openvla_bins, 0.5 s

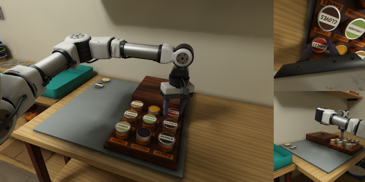R 140 80 630, -4 88 48, -98 7 -21, 52. Base. Camera 1302, 5 -88 -48

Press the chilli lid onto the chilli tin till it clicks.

129 121 124 128 128 129 150 128 128 128
